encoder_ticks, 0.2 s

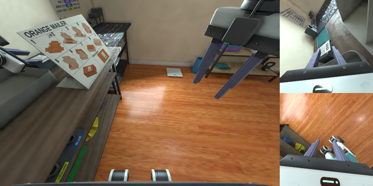R joints 136 48 -102 112 -53 99 -56, 350 -200 973, 0 0 -100, -87 -49 0, 60. L joints 101 84 -98 93 -125 35 -7, 630 569 924, 88 20 -43, -16 -73 -67, 50. Torso joints 189. Base. Head 0 47. Camera 150 0 1158, 68 0 -73, 0 -100 0
3599,2592,883,3325,1443,3178,1416,60,3195,3000,933,3107,629,2448,1966,50,189,0,0,2048,2047,2582

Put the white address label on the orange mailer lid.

3598,2592,883,3325,1443,3178,1416,60,3190,2992,932,3095,629,2441,1967,50,189,0,0,2048,2046,2581
